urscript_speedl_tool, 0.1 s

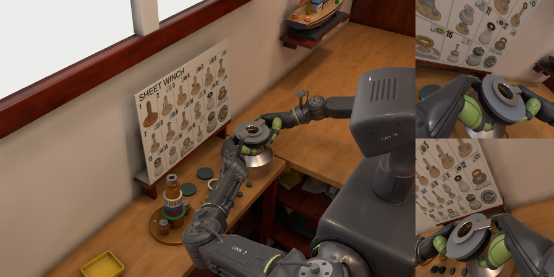R 158 883 1151, -61 46 -65, -70 8 71, 64, tips 10 9 124, 22 89 125, 5 87 125, -10 43 56, -22 41 51. L 124 888 1122, 64 40 65, 73 -6 -68, 66, tips 14 -3 124, 22 -85 125, 5 -83 125, -10 -43 56, -22 -41 51. Base. Camera 979, 0 61 79, 100 0 0

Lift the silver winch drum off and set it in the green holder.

speedl(in_tool([-0.007, -0.005, 0.006, 0.00, 0.00, 0.00]), a=5) # right
rq_move(124) # right
set_thumb([0.000, 0.000, 0.000]) # right
set_index([0.000, 0.000, 0.000]) # right
set_middle([0.000, 0.000, 0.000]) # right
set_ring([0.000, 0.000, 0.000]) # right
set_little([0.000, 0.000, 0.000]) # right
speedl(in_tool([-0.017, 0.006, -0.002, 0.00, 0.00, 0.00]), a=5) # left
rq_move(119) # left
set_thumb([0.000, 0.000, 0.000]) # left
set_index([0.000, 0.000, 0.000]) # left
set_middle([0.000, 0.000, 0.000]) # left
set_ring([0.000, 0.000, 0.000]) # left
set_little([0.000, 0.000, 0.000]) # left
set_base([0.000, 0.000, 0.00])
